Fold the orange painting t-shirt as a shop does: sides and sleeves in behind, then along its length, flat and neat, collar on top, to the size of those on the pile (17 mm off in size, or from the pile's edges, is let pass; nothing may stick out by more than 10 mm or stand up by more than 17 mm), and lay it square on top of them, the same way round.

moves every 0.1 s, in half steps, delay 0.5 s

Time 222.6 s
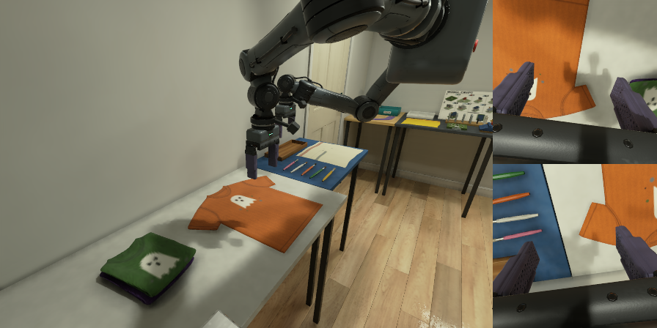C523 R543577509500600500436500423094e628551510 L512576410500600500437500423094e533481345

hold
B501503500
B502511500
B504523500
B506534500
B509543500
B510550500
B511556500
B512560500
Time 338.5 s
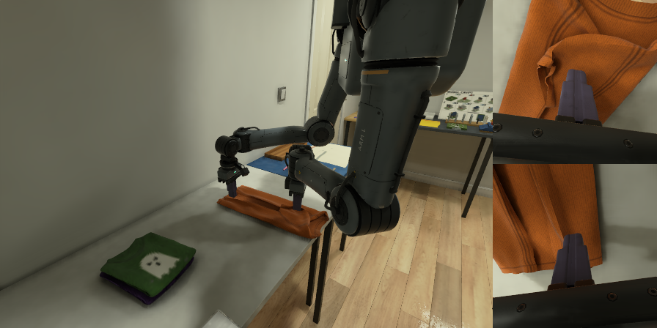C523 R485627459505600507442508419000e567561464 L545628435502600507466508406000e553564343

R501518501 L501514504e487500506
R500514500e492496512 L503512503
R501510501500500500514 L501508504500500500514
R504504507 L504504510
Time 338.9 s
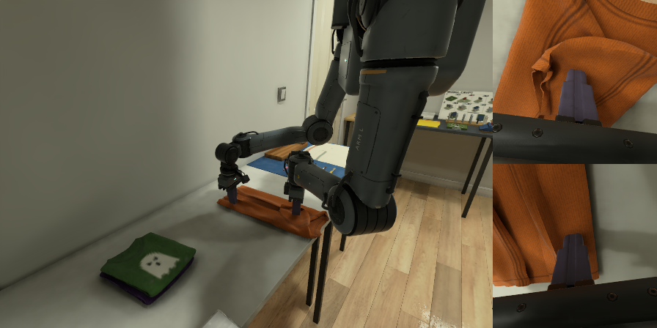C523 R485633457505600507442509419000e566561466 L544633435502600508470508405000e552564343

R509502510500500500522 L505502514500500500523
R511502512 L505502514
R508502509500500500523 L505502512500500500531
R505502503 L504502504
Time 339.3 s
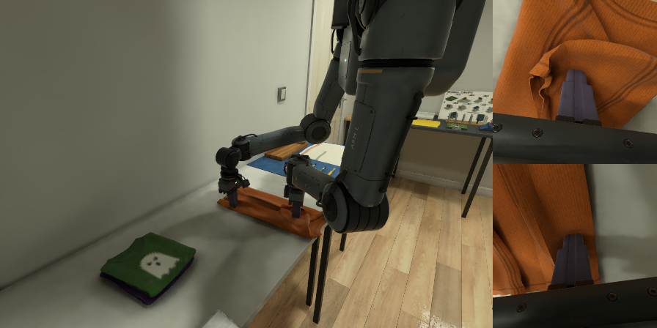C523 R485637457505600507442509419000e564560469 L545636436502600508470508405000e550564344

R505502503500500500509 L503504503500500500513
R508502506 L503504506
R508502506500500500508 L504504507499500499509
R507502507 L505502509
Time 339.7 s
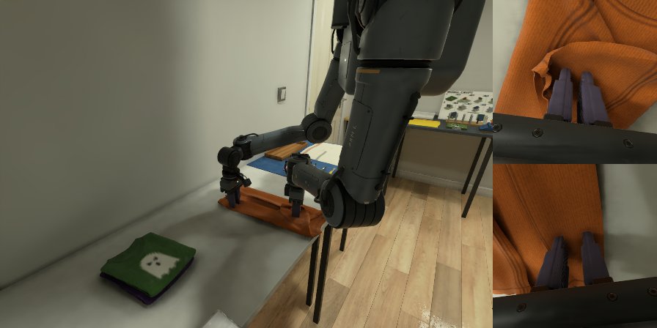C523 R487637460505600507442509419028e566560470 L546636440502600508470509405020e549563347

R507502507501500499508 L505504506500500500509
R507502507 L504504507
R507502507500500500508 L504502507500500500508
R508502509 L505502509
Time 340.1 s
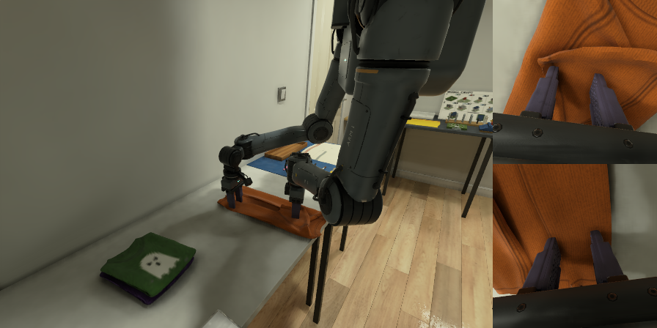C523 R487636461505600507442508419045e567560470 L546636441502600508470508405046e549563348

R508502509 L504502507
R507492505 L503492506
R504482502 L503482503
R500470500 L501470501
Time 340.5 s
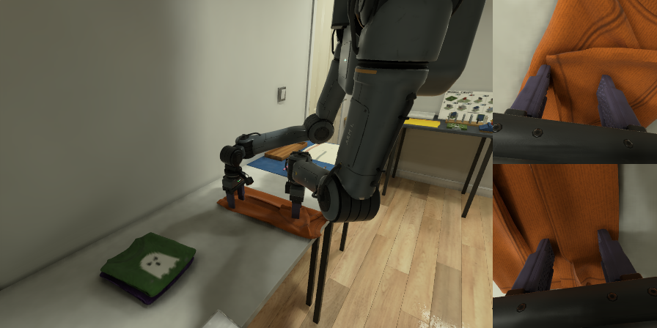C523 R488636462505600507442509419061e568561470 L547636443502600508470508405064e549563351

R497458500 L499460499
R500456500 L500456500
R501460499 L501460499
R500476500 L500476500
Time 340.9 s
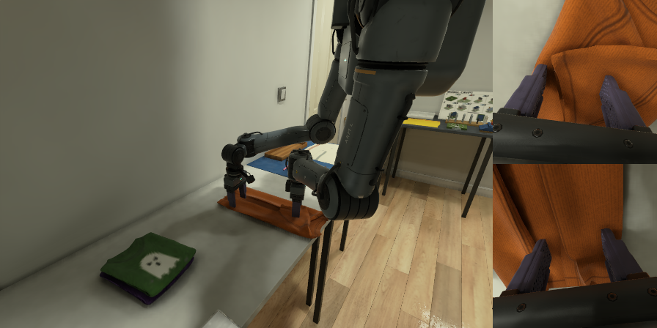C523 R490635463505600507442508419062e570561470 L547634445502600508470508405066e549563352

L499492501
R501500501
hold
B500500499
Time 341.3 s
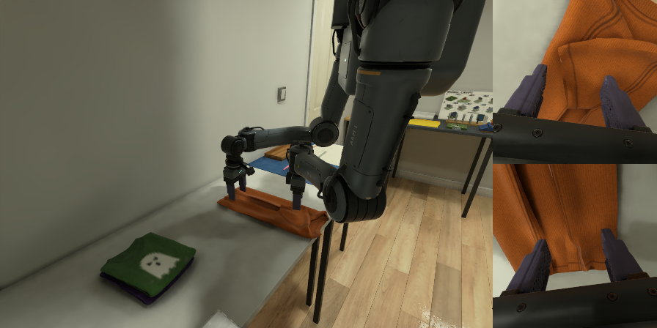C523 R490626463505600507442508419062e571562464 L547626444502600508470508405066e552563351

B500500491
B500500476
B500500460
B500500447
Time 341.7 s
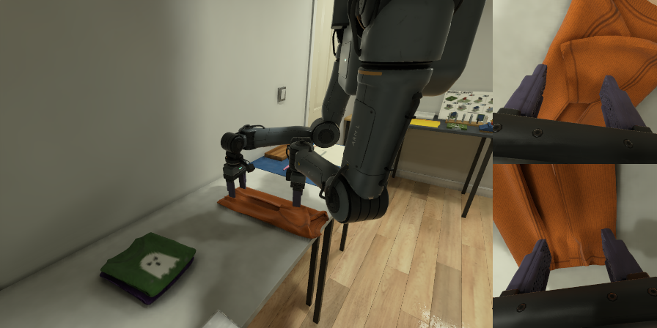C523 R490624464505600507442509419062e572562462 L547623445502600508470508405066e553563351

R500500500 B500500438
B500500435
B500500437
B500500444
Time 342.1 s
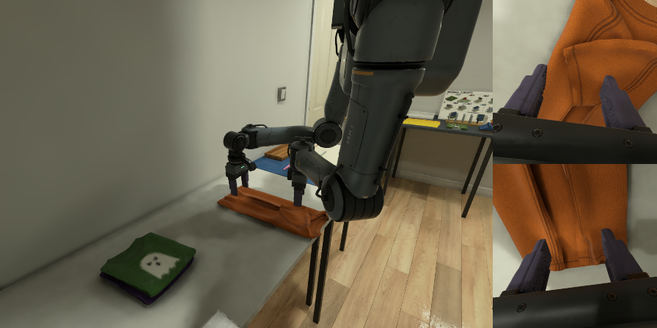C523 R493624468505600507438509422062e574562462 L550623446502600508465508407066e551563352

B500500454
B500500469
B500500486
hold
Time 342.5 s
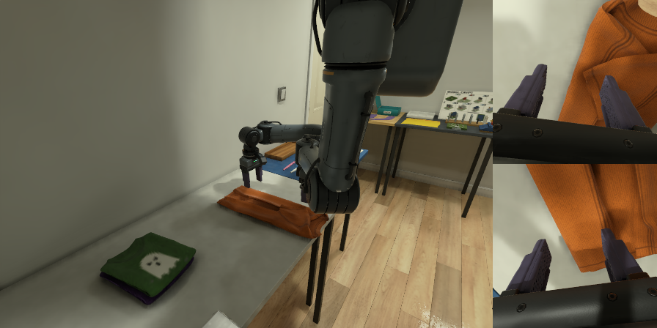C523 R508624483506600506424509436062e586562462 L560623451504600507448508415066e544563358

hold
hold
hold
R499500501500492500500 L482496489500506500500
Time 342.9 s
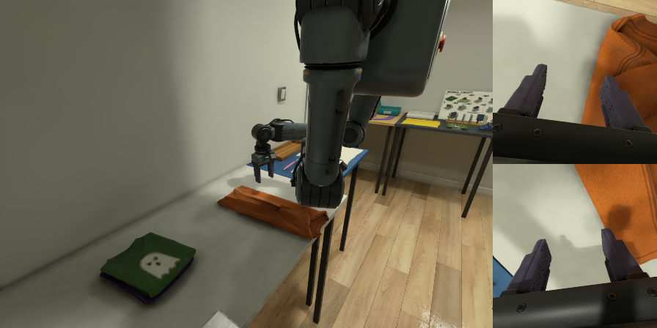C523 R520624491507600505417509446062e595562461 L567623453505600507438508422066e539563364

R496498504497484500497 L466494477499512501497
R493498504497482500500 L458494471499514501500
R493498504497482500500 L458492474499516501500
R496500504497480500500 L459494475497516503500
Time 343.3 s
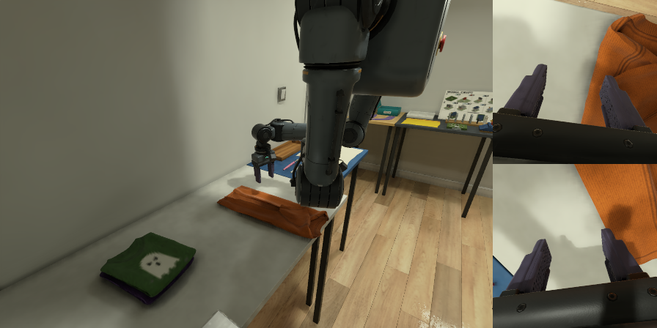C523 R520624491507600505417509445062e596562461 L567623453505600507438508422066e539563364

R494500503499478501500 L456494475498516504500
R493498504499478501500 L452492473500518503497
R493498504497478500497 L450492475499518501495
R491498505497476500500 L448494474497520503500
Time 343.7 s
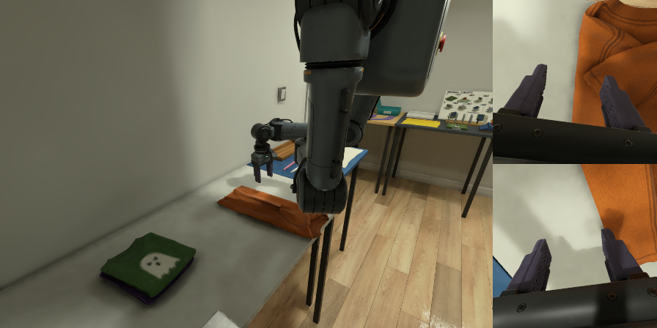C523 R519624492507600504423508436062e594562461 L559622448505600506431507428066e538564359

R491500505497474500500 L445494477497520503500
R491500505497472500500 L443494478497522503500
R490500504497472500496 L443494481500524503495
R488498505497470500500 L443494484500524503500
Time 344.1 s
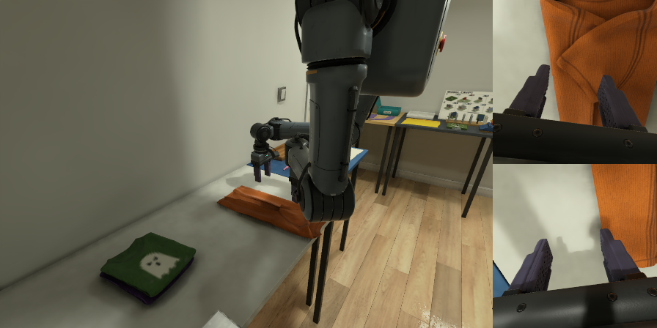C523 R517624493505600504435506424056e593562462 L549620442504600504422506438058e539564353

R488498505497468500500 L441496488497524503500
R488498505497468500500 L444498494497526503500
R488500505496466498496 L445498501497528503496
R486500502494464500500e484494509 L443498508499528501500
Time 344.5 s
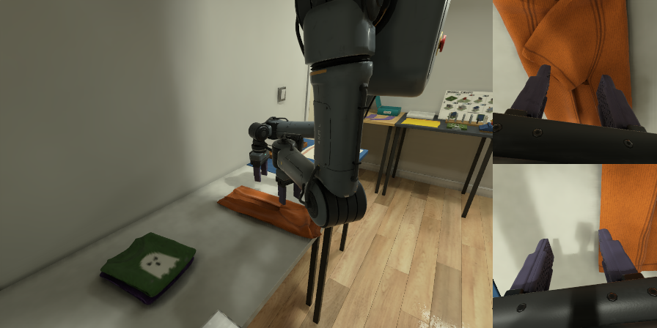C523 R515624494505600502452504412052e590561464 L537619437503600502412503452053e542563349

R484498503496464501500e485494508 L441500518500528500497
R486500502497464500500e484492512 L436502522499530499500
R484498503497464500496e485492510 L432502526499530499500
R484498503494464500500e484490512 L430502533500530497500
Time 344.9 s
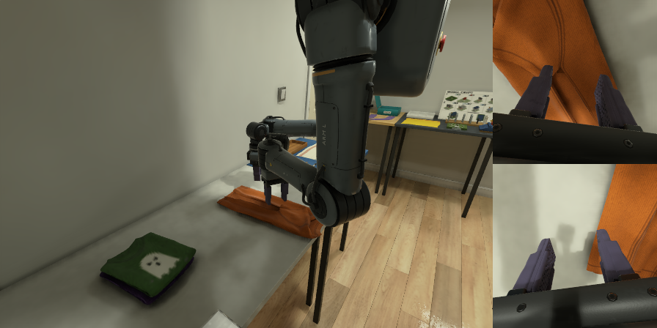C523 R513623495505600501475502403048e586559466 L524618435501600501404501470049e544563350

R483500502494464500500e481490514 L429506534499530496496
R483500502497464500500e481490517 L427506538499530499500
R483500502497464500496e482490516 L428506537499530499500
R486500502496464501500e484488515 L434506535500530497500
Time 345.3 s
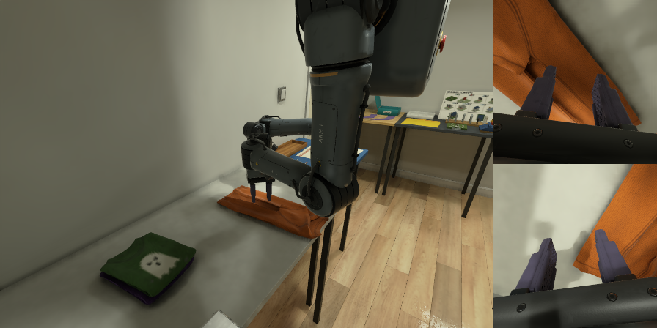C523 R509623495505600499504499400044e582558469 L510618439502600500400502493046e543563359

R484500501496466501500e484488515 L440506535500528497496
R484500501497468500500e482486516 L446508532500526497500
R484498501497468500496e481484517 L453508528499526499500
R484500501496468501500e479484519 L462508526499526499500
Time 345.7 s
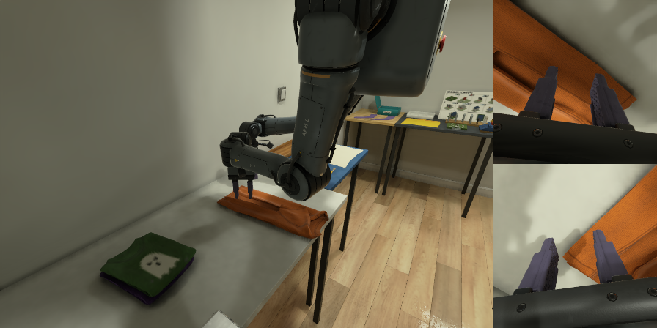C523 R506623496506600498532496405040e578555472 L494620447504600498402504517042e533562373

R486500499494472500500e481484517 L469508522500524497500
R486502499497478500500 L476508518500516497500
R485504498497484500500 L482510516500510497500
R486508496497488500500 L488512516500506497500
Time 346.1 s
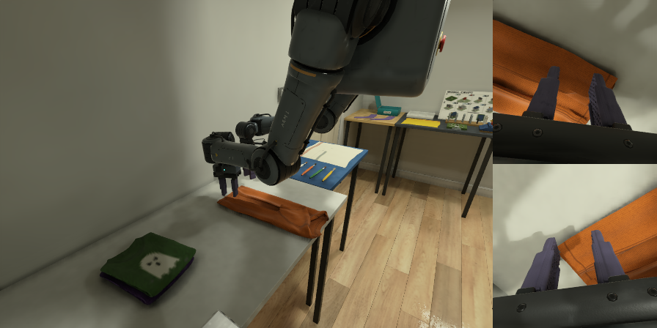C523 R502623496506600496555493417036e574553476 L481622454506600496408507538038e518557382

R483510496499490499500 L491512516499504499500
R483514493499492499500 L492512515500504500500
R483514493497492500500 L493512517501506499500
R486516494497492500500 L496512514
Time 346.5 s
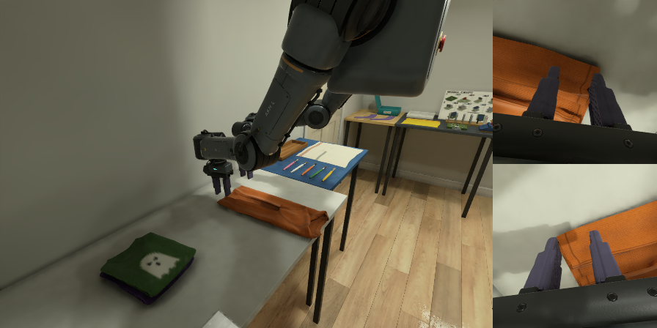C523 R499623496507600495571491430036e570549479 L474623459507600494415509552038e506550388

R485514495500492500500 L498512515499504499500
R485514492499492499500 L499514514499504499500
R486512494499494499500 L501512513500504500500
R492508497500496500500 L501506507
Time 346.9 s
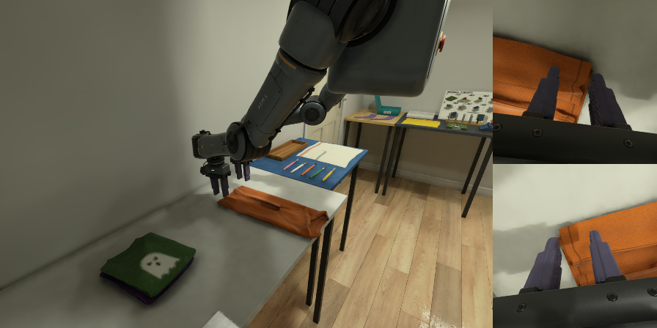C523 R495626495509599494576489436036e566546482 L472626463509599494417511555038e501546392

hold
hold
hold
R500504500500500500506 L500506500500500500504
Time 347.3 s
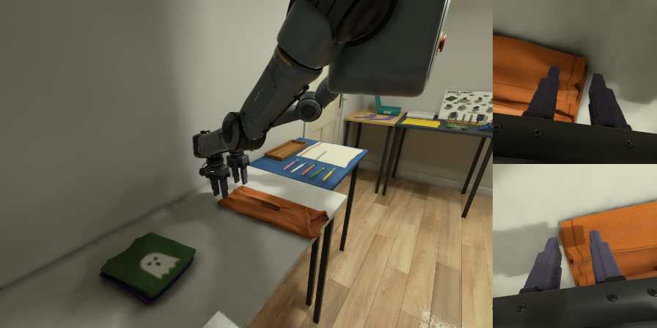C523 R492629494510599493580487441036e562542483 L472629466510599493419512558038e498541397

R500508500 L501510499
R501512499 L503512500
R501514499501500501500 L501514499
R501516499 L501516501
R501518499 L501518501
